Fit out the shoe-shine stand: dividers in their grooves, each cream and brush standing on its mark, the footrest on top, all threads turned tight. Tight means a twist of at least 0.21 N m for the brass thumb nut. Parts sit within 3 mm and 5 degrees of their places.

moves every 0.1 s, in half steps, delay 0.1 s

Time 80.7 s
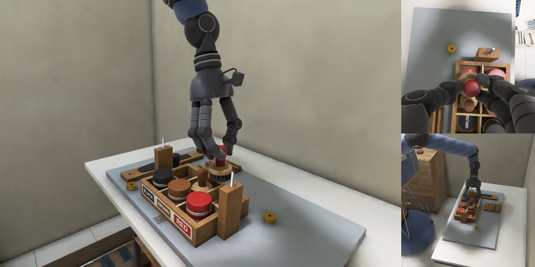C518 R512551368519595476422500438017t500483677i515521678m485523678e493418293

R499528496500502500500
R496510501
hold
hold
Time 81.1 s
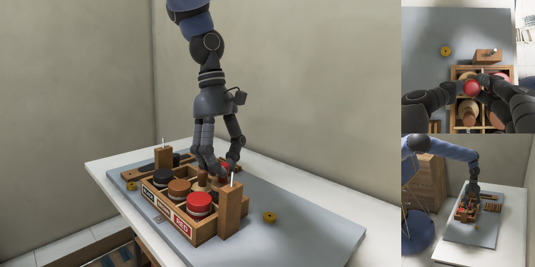C518 R512557367518595475420499440017t500483677i515521678m485523678e494420293

hold
R500504500
R501512502500500503500
R501526502499500506500
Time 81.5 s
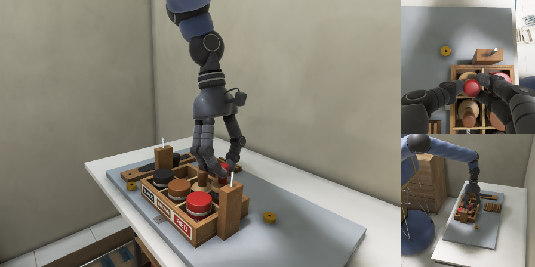C518 R513559367517595475420499439017t500483677i515521678m485523678e495422293

R504538502499500506500
R501538502
R498530501
R497520500500500500500e504514509
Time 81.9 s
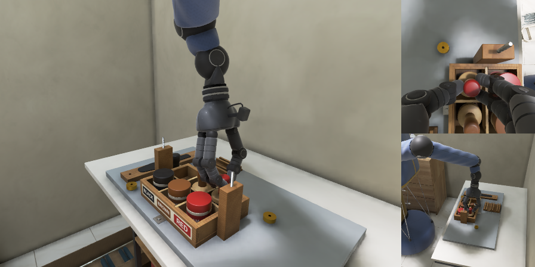C518 R513567367515596475420496439017t500483677i515521678m485523678e497427295

R497512500
hold
hold
Rt500507498i500493498m500494498
Rt500502499i500498499m500498499
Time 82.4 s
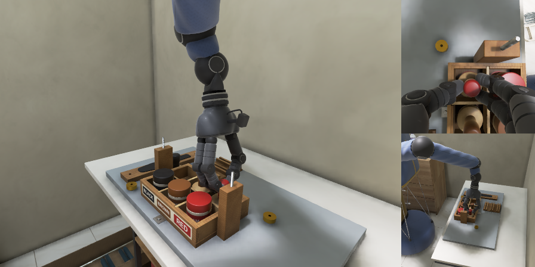C518 R513568367514596475421496439019t500482677i515522678m485524678e497428296

Rt500499500i500501500m500501500
Rt500498500i500502500m500502500
Rt500497500i500503500m500503500
Rt500496500i500504500m500504500
R497488500t500485500i500512500m500512500
R497474500t500486500i500510500m500510500
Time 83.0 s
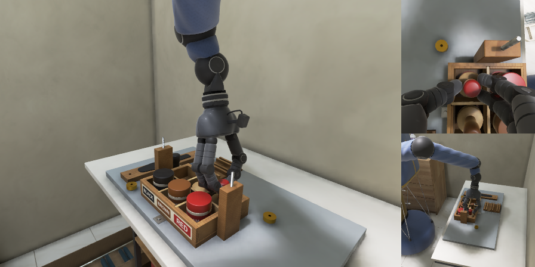C518 R513568367514596475420496439031t500475677i515528678m485529678e497427296

R498454501i500506500m500505500
R495440506500502500500
R478434524504512502500
R462434546508524501500
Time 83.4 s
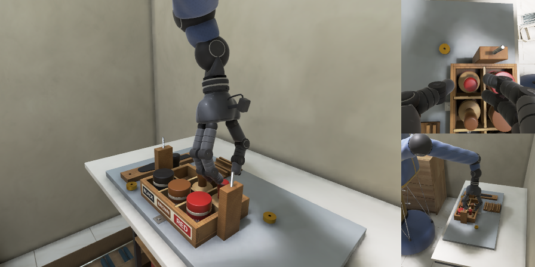C518 R512557369513596476418496442047t500465677i515534678m485534678e495422294

R450440564511534502500e487486517
R441446575514538502500e489492523
R438448581514540502500e494500522
R436446579517540503500e483484525
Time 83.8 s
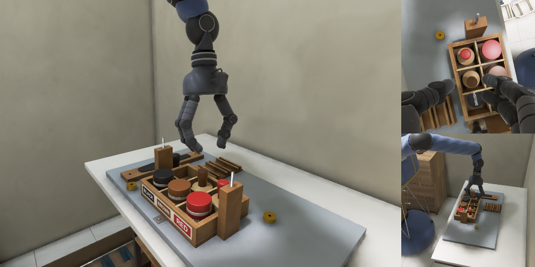C518 R500545384507598482406500466047t500465677i515534678m485534678e492419298

R436448579517540503500e476472525
R435452580517542503500e483486525
R434476583517542503500e501516524
R441510575517538503500e512538526
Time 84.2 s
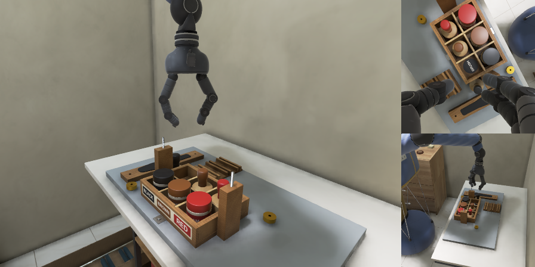C518 R487537402502600493400502496047t500465677i515534678m485534678e489416303

R457554554512528503500e520554527
R474586529507516502500
R488592511
R495580504e529572509
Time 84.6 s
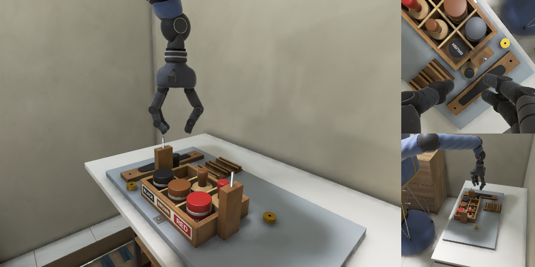C518 R481552410500600498401500510047t500465677i515534678m485534678e492427309

R499554498503500500500
R498532497
R497512500502500499500
hold
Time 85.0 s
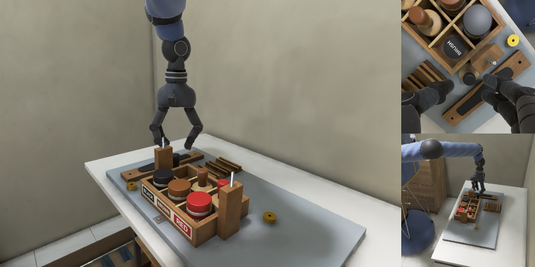C518 R481561410500600499401500510047t500465677i515534678m485534678e495435309

hold
hold
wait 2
Rt500505500i500494500m500495500
R497498500
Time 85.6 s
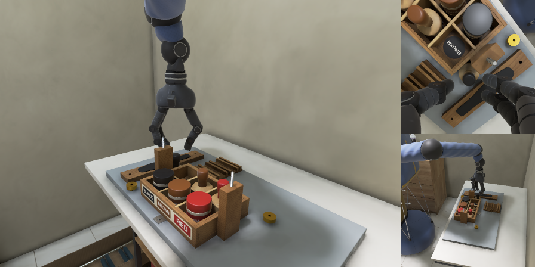C518 R481561410500600499401500510046t500465677i515534678m485534678e495435309

R497506500t500505500i500494500m500495500
R497516500t500502500i500498500m500499500
R499532498t500505499i500496499m500496499
R499542498t500502500i500498500m500499500
